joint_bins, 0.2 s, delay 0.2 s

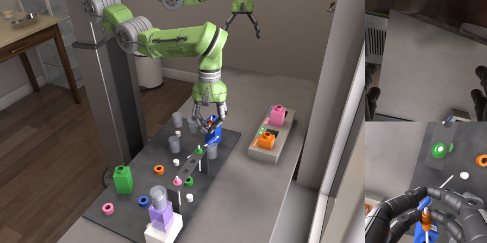R joints 23 -19 73 51 129 129 -81, 459 -384 902, 1 -10 -99, -98 -18 1, 0, tips 18 -4 146, 18 8 146, -18 13 146, -18 -13 146. L joints 13 -33 79 68 128 151 -61, 427 232 945, 3 -17 -99, 98 17 0, 126, tips 18 74 147, 18 -74 147, -18 -74 147, -18 74 147. Torso joints 748. Base. Camera 662 -1070 1453, -31 74 -59, 94 34 -6

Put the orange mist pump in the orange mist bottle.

90 121 107 145 96 75 167 1 128 128 128 128 128 128 128 128 128 128 128 128 128 128 128 128 128 128 128 255 128 128 128 128 128 128 128 128 128 128 128 128 128 128 128 128
